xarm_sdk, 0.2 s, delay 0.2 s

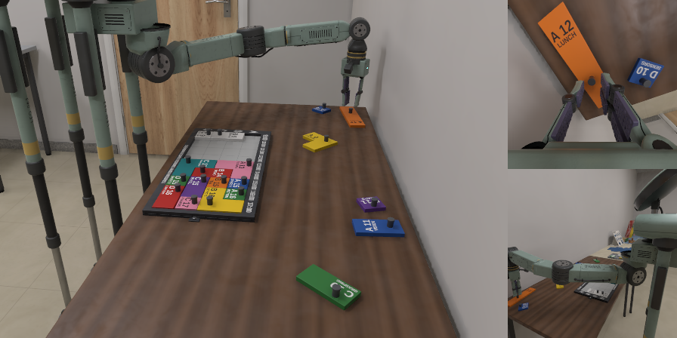R 865 238 57, 0 -1 -100, -91 42 0, 28. Base. Camera 677 -1278 517, -9 89 -44, 99 11 1
arm.set_servo_cartesian([865.0, 237.6, 56.8, -179.9, -0.4, -114.8])
arm.set_gripper_position(197)
base.move(0.0, 0.0, 0.0)

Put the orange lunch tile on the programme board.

arm.set_servo_cartesian([868.1, 236.5, 36.6, -179.9, -0.4, -114.8])
